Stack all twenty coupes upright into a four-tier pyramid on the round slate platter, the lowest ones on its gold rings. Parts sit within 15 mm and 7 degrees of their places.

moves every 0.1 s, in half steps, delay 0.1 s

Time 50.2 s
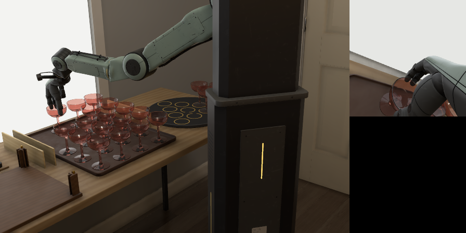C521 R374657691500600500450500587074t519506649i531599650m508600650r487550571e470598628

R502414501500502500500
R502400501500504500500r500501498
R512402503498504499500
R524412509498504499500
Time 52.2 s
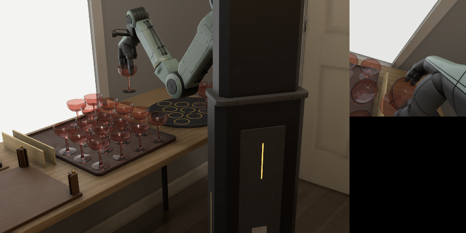C521 R451624720499600500464499593074t519506649i531600650m508600650r486551567e508621640

R599530538501504498500
R600532536501506498500
R597532537
R596534536500504500500
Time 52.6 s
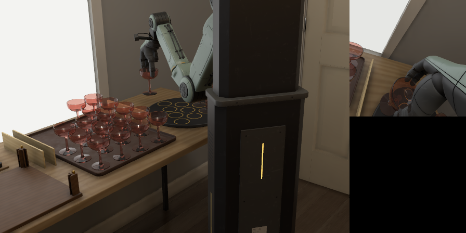C521 R474631728500600500467500595074t519506649i531600650m508600650r486551567e520625640

R598534535500506500500
R598534535501506498500
R592534535501504498500
R585536531500504500500
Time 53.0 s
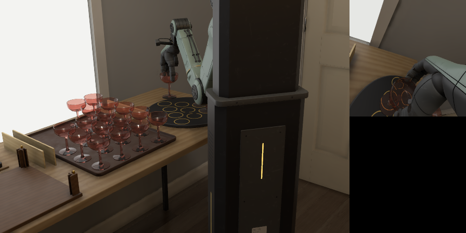C521 R498640737500600500471500596074t519506649i531600650m508600650r486551567e533628640

R571534527500504500500
R552530520501504498500
R532522511
R515516505
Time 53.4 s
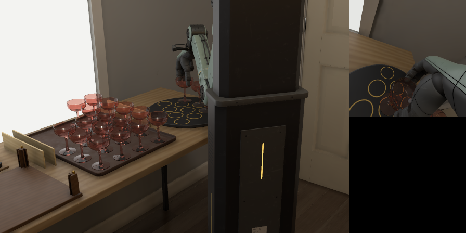C521 R511647743500600499473500596074t519506649i531600650m508600650r486551567e537629640

R505508503
hold
hold
hold
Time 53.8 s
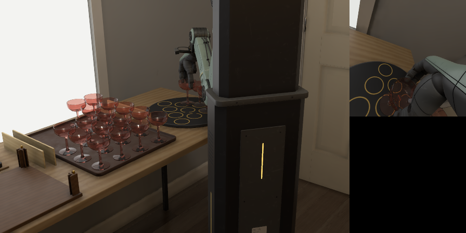C521 R513649743500600500473500596074t519506649i531600650m508600650r486551567e538629639

R499514497502502501500
R499528497
R499530497500500500500
R500524500
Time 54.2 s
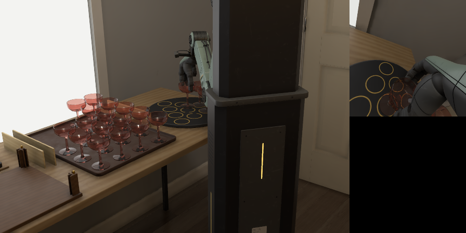C521 R513653743500600500474500597074t519506649i531600650m508600650r486551567e538630637

R500518500
R500512500
hold
hold
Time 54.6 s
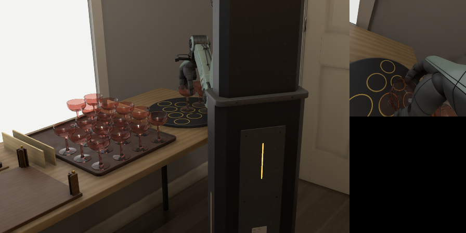C521 R513657743500600500474500597074t519506649i531600650m508600650r486551567e538631636

hold
R500502500t500506500i500496500m500497499
Rt499500500i500499500m500499500
Rt500499500i500501500m500501500
R501498498
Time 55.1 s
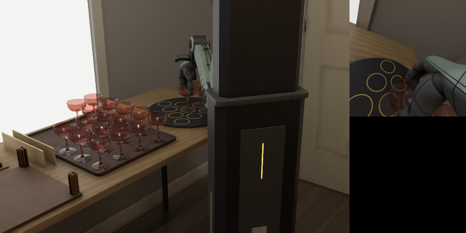C521 R513657743500600500474500597075t519505649i531600650m508600650r486551567e538631636

Rt501500500i500502500m500502500
R501498498t500499500m500502500
R502496496t500495500i500506500m500506500r500500501
R502496496t500494500i500509500m500509500r500498506
R501496498t500496500r500499506
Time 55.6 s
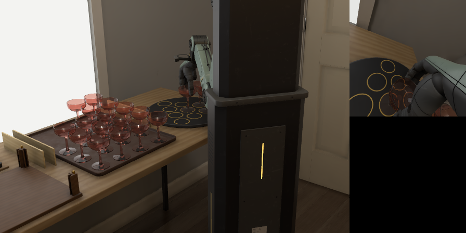C521 R513656743500600500474500597081t519503649i531603650m508603650r486551567e538631635

Rt500499500r500499506
Rt500502500m500501500r500499506
Rt500503500r500499506
R500498500
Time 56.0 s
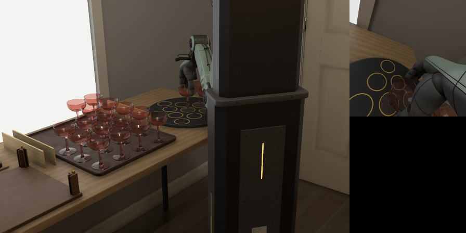C521 R513656742500600500474500597092t519500649i531610650m508611650r487549576e538631635

R500488500
R498472499
R496452498
R493436497500502500500t500498500i500502500m500502500
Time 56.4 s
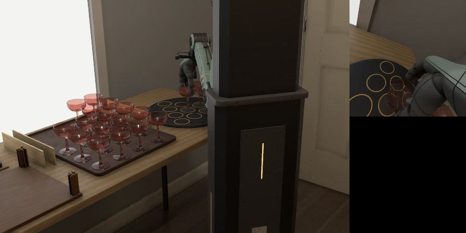C521 R513653742500600500474500597090t519501649i531610650m508611650r487549579e538631636

R475436493t500497500i500503500m500503500
R454448485498504499500
R431470477498504499500t500499500
R416486472500504500500
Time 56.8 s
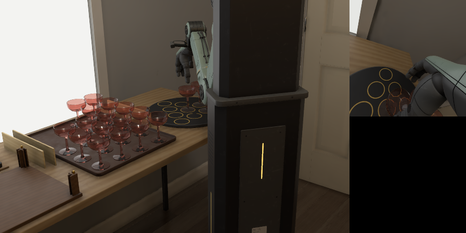C521 R508640740500600500476500597095t519499649i531613650m508613650r487549579e535628640

R410498466500504500500
R406504465499504502500
R405508466499504502500
R407510467500504500500
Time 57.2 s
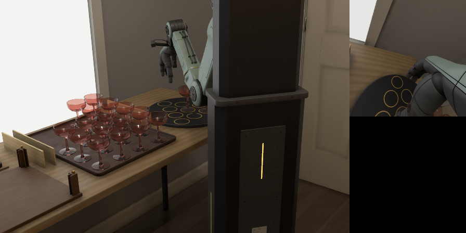C521 R488639733500600500479500598095t519499649i531613650m508613650r487549579e526628637

R407510467500504500500
R407512467
R407514467500504500500
R407514467
